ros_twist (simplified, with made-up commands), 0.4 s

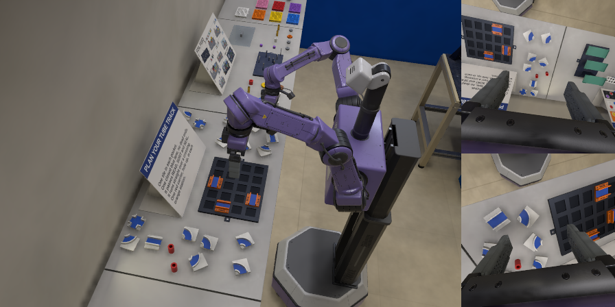R 400 -218 205, -4 29 -96, 10 95 29, 94. L 450 376 549, 0 0 -100, 0 100 0, 94. Base. Camera 340 1167 1425, 11 -68 -73, -98 -20 3

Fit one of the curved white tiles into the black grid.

right_twist: {linear: {x: 0.009, y: -0.113, z: -0.034}, angular: {x: -0.47, y: -0.06, z: -0.14}}
right_gripper: {position: 0.094}
left_twist: {linear: {x: 0.000, y: 0.000, z: 0.000}, angular: {x: 0.00, y: 0.00, z: 0.00}}
left_gripper: {position: 0.094}
cmd_vel: {linear: {x: 0.000, y: 0.000}, angular: {z: 0.000}}
